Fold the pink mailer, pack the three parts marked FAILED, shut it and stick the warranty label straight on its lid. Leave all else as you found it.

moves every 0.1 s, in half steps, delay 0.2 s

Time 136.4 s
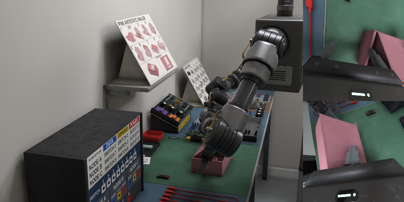C514 R561663711469576443409494541000e618613803 L553677670476591532535477591100e558611580

R499506502502500501500 L499492494502500497500
R500508503 L505476494513500492477
L521464496527498491500
L539464495536496495460
L555462497534494505469
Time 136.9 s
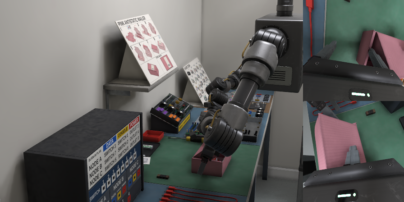C514 R561664711468576443409493541000e618613803 L553675670478591536535473590099e558609577

L561462499524492515460
L568462504516488522500
R500504503500500500500 L569466502511486526467
L571468499508484526500
L569472505506484525484
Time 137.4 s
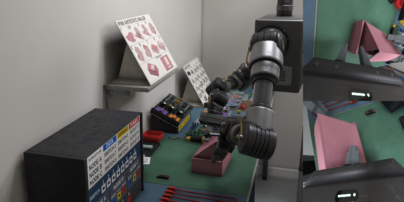C514 R561664711468576443409493541000e618613803 L566666670473579555532454582030e587610563

L563482533503486522500
R500504503 L559492565500490520500
L552500594498494513500
L541506609498496509500e602524640
L521514608498496506500e557530631
